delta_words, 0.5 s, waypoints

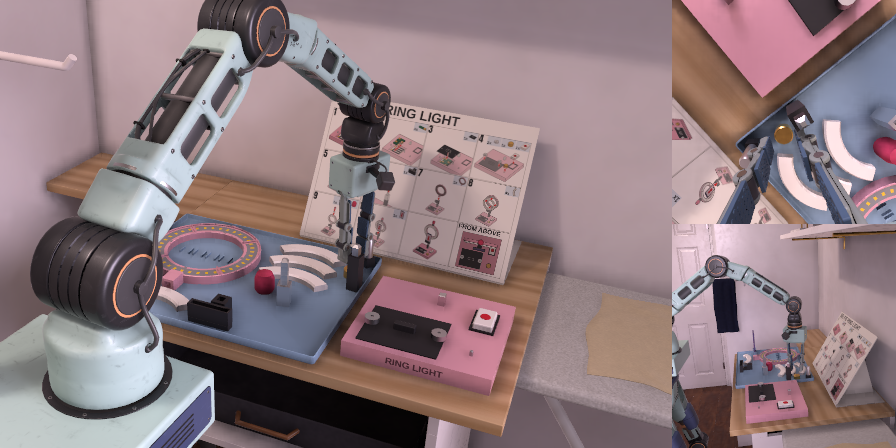R 69 687 1260, 0 100 0, -70 0 -72, 34. Base. Camera 754, 2 45 89, 100 -5 0

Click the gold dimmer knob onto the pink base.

R right 1 down 35 near 1 cw 1 B500500500
